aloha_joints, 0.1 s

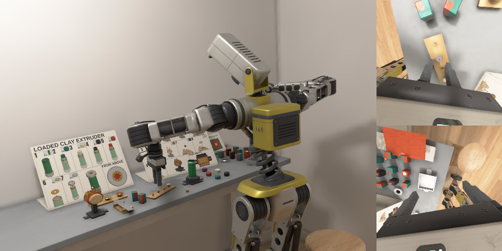R joints 128 79 -124 124 -83 89 -80, 340 -330 195, 0 0 -100, -84 -54 0, 110. L joints 60 83 -79 119 77 -76 -56, 332 361 59, 0 0 -100, 100 -7 0, 29. Torso joints 465. Base. Camera -1178 1025 645, 85 -48 -20, -50 -86 -8
[1.053, 1.448, -1.387, 2.086, 1.348, -1.318, -0.975, 0.27, 2.236, 1.377, -2.165, 2.162, -1.440, 1.552, -1.394, 1.00, 0.465, 0.000, 0.000, 0.000]

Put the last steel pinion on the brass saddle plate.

[1.143, 1.444, -1.511, 2.074, 1.339, -1.281, -0.972, 0.27, 2.237, 1.376, -2.164, 2.161, -1.439, 1.553, -1.394, 1.00, 0.464, 0.000, 0.000, 0.000]
